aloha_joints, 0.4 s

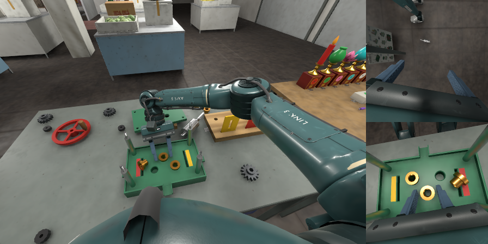R joints 82 4 -103 64 -64 95 51, 403 -1 851, -55 -6 -84, -11 99 1, 46. L joints 93 129 -114 62 101 -87 7, -60 692 832, -9 -29 -95, -96 26 1, 110. Torso joints 374. Base. Head -12 45. Camera 109 -16 1305, 70 -14 -70, -20 -98 0
[1.619, 2.245, -1.998, 1.082, 1.757, -1.519, 0.116, 1.00, 1.436, 0.071, -1.789, 1.111, -1.125, 1.658, 0.899, 0.41, 0.374, 0.000, 0.000, 0.000, -0.202, 0.780]

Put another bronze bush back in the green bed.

[1.619, 2.245, -1.998, 1.082, 1.757, -1.518, 0.116, 1.00, 1.461, 0.083, -1.775, 1.136, -1.108, 1.673, 0.924, 0.41, 0.374, 0.000, 0.000, 0.000, -0.201, 0.780]
